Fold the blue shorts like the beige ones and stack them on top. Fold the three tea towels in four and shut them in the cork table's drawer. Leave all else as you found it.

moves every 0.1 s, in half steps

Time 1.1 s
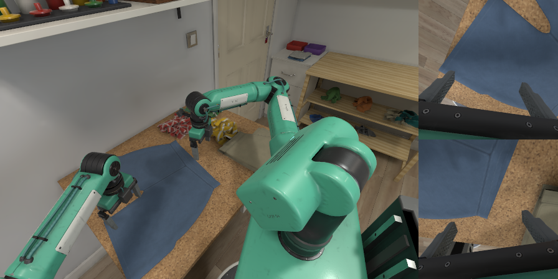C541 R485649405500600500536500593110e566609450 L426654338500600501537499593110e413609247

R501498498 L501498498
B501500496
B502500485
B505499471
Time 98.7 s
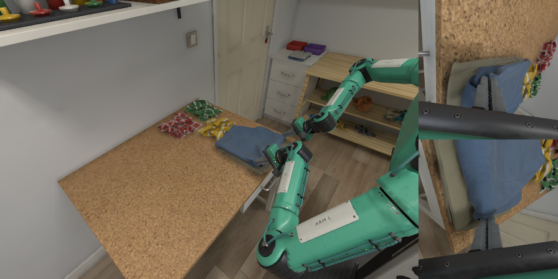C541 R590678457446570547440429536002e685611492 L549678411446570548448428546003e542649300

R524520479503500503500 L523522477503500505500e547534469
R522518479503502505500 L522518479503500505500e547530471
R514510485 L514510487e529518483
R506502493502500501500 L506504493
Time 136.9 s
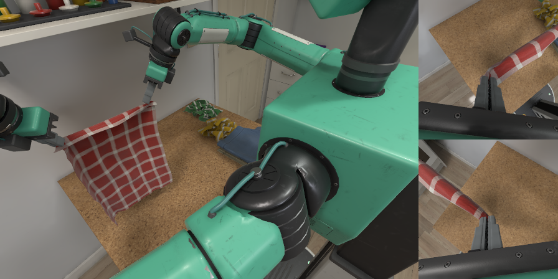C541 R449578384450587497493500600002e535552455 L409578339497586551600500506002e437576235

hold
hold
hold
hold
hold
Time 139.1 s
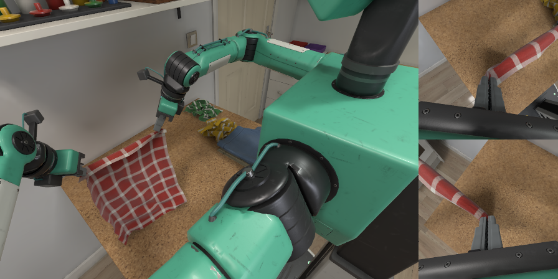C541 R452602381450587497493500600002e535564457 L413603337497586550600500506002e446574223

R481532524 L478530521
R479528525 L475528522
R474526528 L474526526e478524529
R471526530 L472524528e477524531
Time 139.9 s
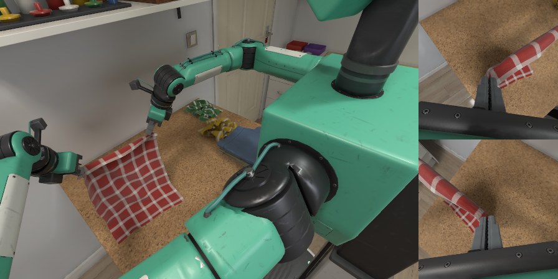C541 R439615392450587497493500600002e535572458 L399615348497586550600500506002e437583236

R470528529 L472528528
R471532530 L472530528
R471534532e495514495 L470532529
R469532533 L469532531
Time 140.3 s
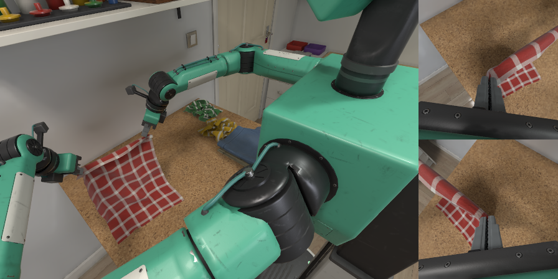C541 R433622398450587497493499600002e534576457 L393621354497586550600500506002e434589243

R469532533 L469532531
R469534531 L470532529
R467534531 L468534529
R467534531 L467534531
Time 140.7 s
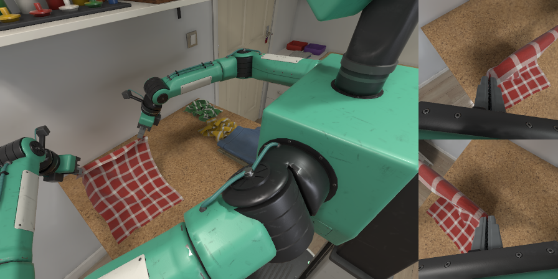C541 R425629404450587497493499600002e533580455 L386629360497586550600500506002e431594251

R469536533 L469534533
R469534533 L469534533
R469534533 L469534531
R467534531 L467534531
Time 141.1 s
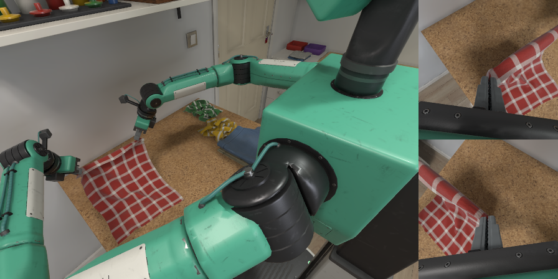C541 R416638412451587497493499600002e530585452 L377638368497586550600500506002e428599261

R467534531499502502500e483514477 L467534531500500500500
R470534529 L469532531
R469532531 L471532530
R469534531 L471534530
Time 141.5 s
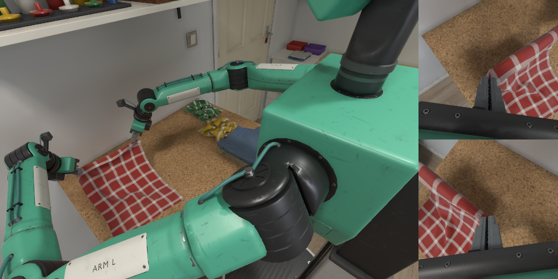C541 R409645418450587497494500600002e527589447 L370645374497586550600500506002e427602271

R469534531 L469536531
R469534531 L469534531
R469534531 L469534531
R472532528 L471530530
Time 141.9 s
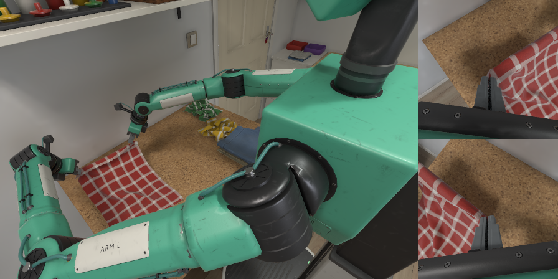C541 R401655425450587497494500600002e522593439 L362654381497587550600500506002e426606283

R483518516 L485518519
hold
hold
hold
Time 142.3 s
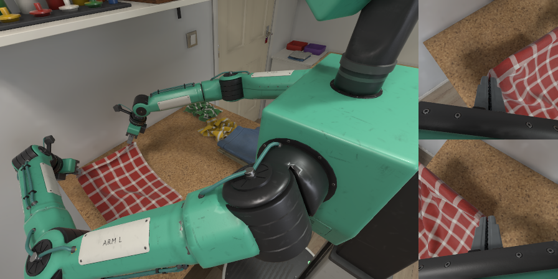C541 R400656427450587497494500600002e520595435 L360656383496587550600501506002e426606287

hold
hold
R503498503 L501498502
L501496502
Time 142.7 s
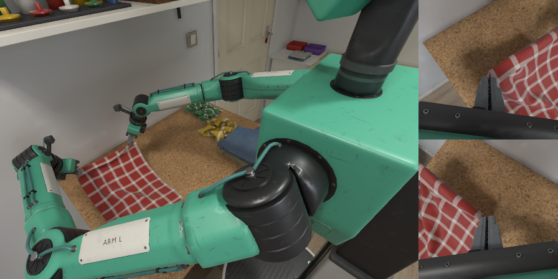C541 R399656427450587497494500600002e520595435 L360656383497587550600501506002e426606287

R503496503
hold
hold
R504498499
R504490501 L502490501
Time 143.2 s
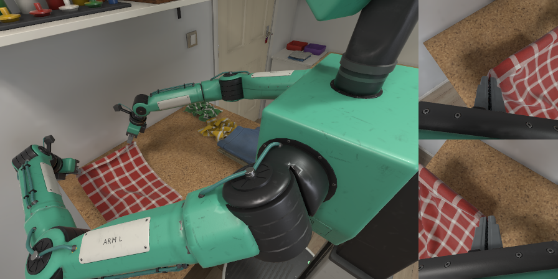C541 R399656427450587497494500600002e520595435 L360656383496587550600501506002e426606288

R499462504 L498462506e492478514
R496436509 L494436509
R496432509 L494432509
R496444507 L496444507
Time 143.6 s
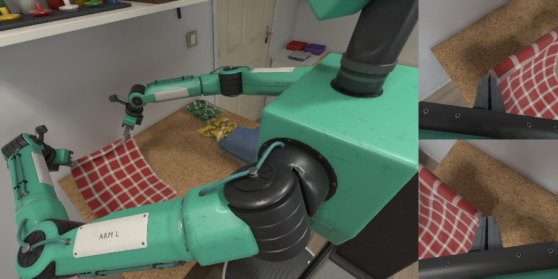C541 R398646429450587497494500600002e519589436 L359646385496587550600501506002e424601289

R497458503 L497456505
R499468502 L499468504
R501478502 L501478502
hold
